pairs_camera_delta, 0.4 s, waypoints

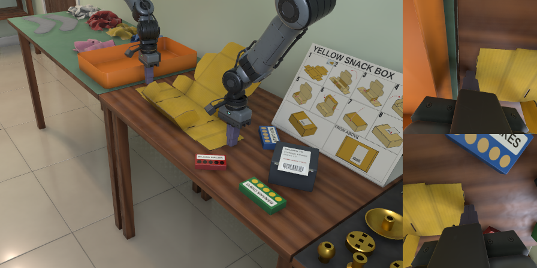R 96 22 1216, -4 85 52, 64 42 -64, 0. L -212 -219 1589, -4 85 52, 49 47 -73, 0. Base. Camera 666, 4 -85 -52

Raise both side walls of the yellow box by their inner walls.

R: position x=-4 y=+4 z=+9 rotation rx=+0.0 ry=+0.0 rz=-0.1 grip=+5 | L: position x=+3 y=+9 z=+0 rotation rx=+0.0 ry=+0.0 rz=-0.1
